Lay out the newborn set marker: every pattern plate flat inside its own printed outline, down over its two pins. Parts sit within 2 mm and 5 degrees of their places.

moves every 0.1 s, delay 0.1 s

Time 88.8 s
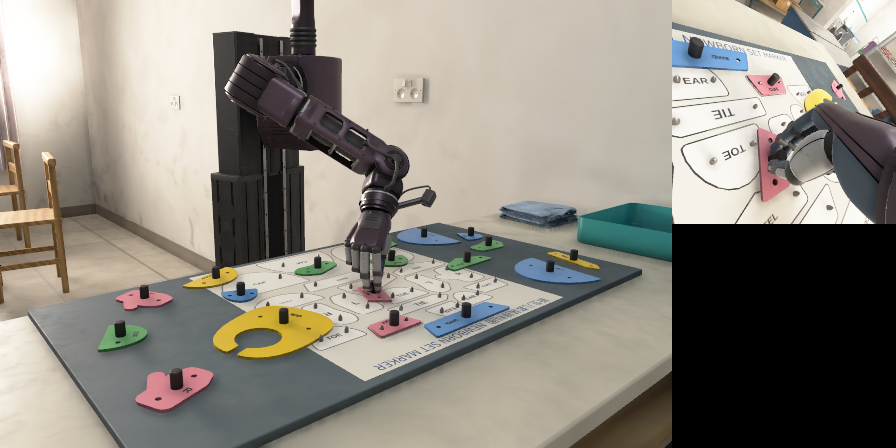C513 R518571464500600500463500407007t513527604i520546606m506548606r492533552l482533547e469493496

R500492501
R501484502500498500500
R504477503500495500500
R508477504500490500500
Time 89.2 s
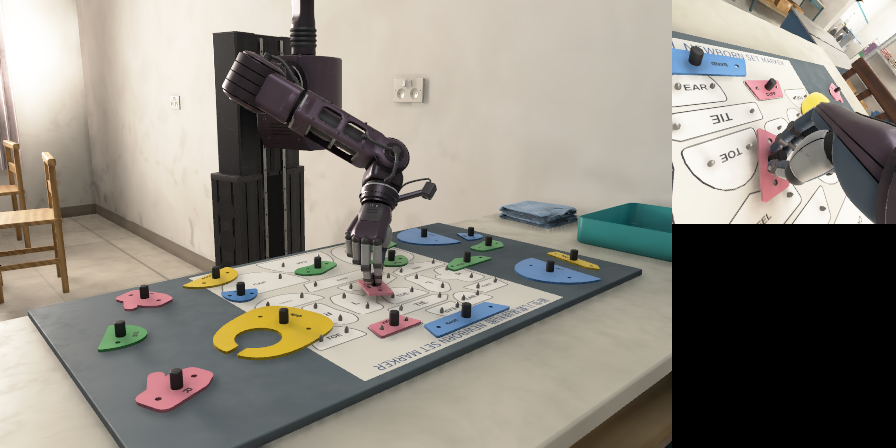C513 R518567465500600500465500406007t513527604i520546606m506548606r492534551l482533546e467491496

R513481504500485500500
R516488504500482500500
R517493505500480500500
R517497505500480500500e500495501
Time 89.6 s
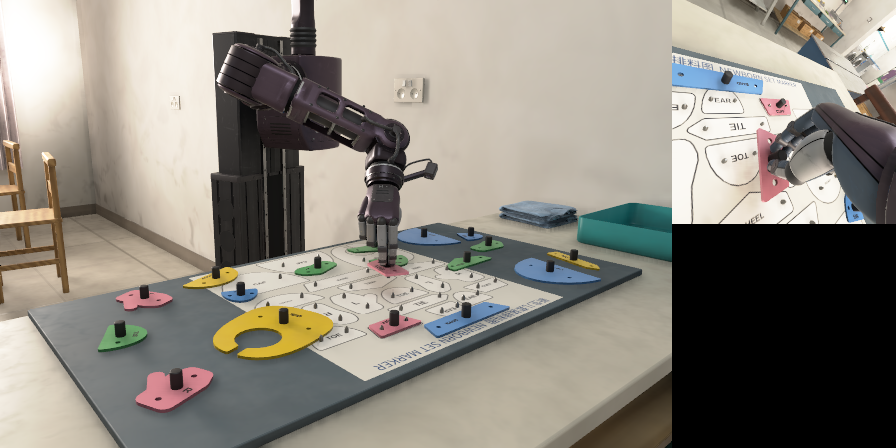C513 R524560466500600500486500401007t513527604i520546606m506548606r492534551l482533546e465488496

R517498505500480500500
R517499506500480500500
R517499506500480500500e498506499
R517500506500480500500e497507499
